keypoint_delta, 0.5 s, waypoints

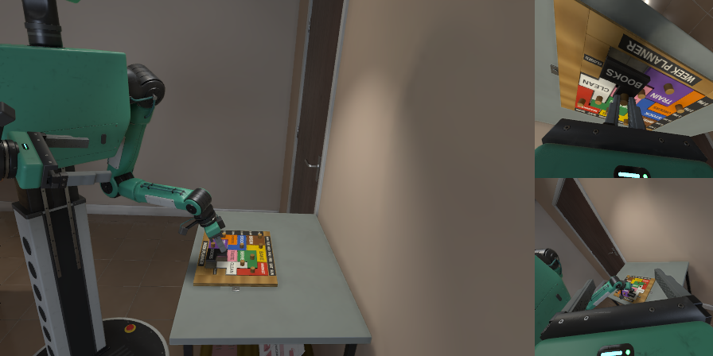R -324 208 586, 67 17 72, 66 30 -69, 110. L -118 659 996, 39 91 14, -35 1 93, 15. Base. Camera 727, 3 36 93, 100 -7 0

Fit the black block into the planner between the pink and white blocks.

R500500500 L499514500505500488495500515 B500500500
